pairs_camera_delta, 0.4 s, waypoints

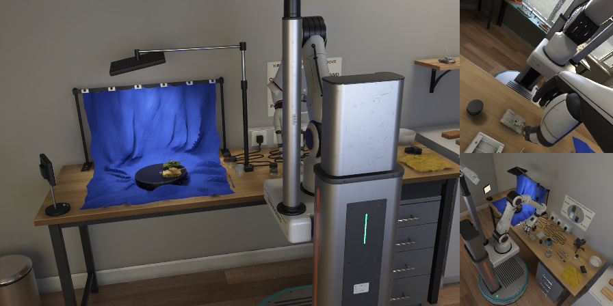R 263 7 1801, 5 94 34, 16 33 -93, 66, tips 21 23 177, 30 110 179, 5 111 178, -17 111 173, -39 114 155. Base. Camera 757, -4 -94 -35

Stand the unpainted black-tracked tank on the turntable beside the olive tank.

position x=+19 y=+31 z=+20 rotation rx=+0.2 ry=-0.2 rz=+0.3 grip=-8 thumb thumb_x=+0 thumb_y=+4 thumb_z=+0 index index_x=+0 index_y=-4 index_z=-1 middle middle_x=+0 middle_y=-2 middle_z=+0 ring ring_x=+0 ring_y=-3 ring_z=+0 little little_x=-1 little_y=-1 little_z=+0 | base forward=+0 left=+0 turn_left=+0.0
